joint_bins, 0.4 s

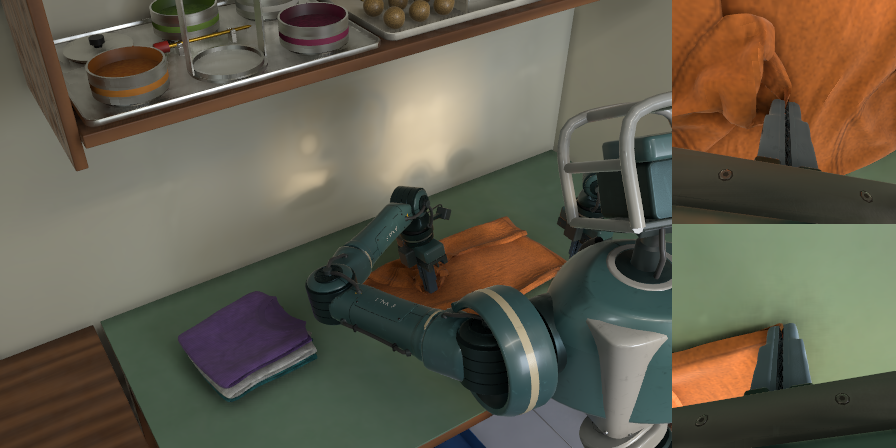R joints 88 59 -99 111 -91 76 -46, 420 -238 23, -1 10 -99, -99 -14 -1, 2. L joints 77 28 -81 84 -88 89 -26, 478 86 30, -17 -17 -97, -97 -13 19, 2. Torso joints 317. Base. Camera -565 680 1075, 75 -28 -59, -38 -93 -4

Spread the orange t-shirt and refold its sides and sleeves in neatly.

128 128 128 128 128 128 128 0 128 130 126 134 122 125 131 0 128 128 128 128
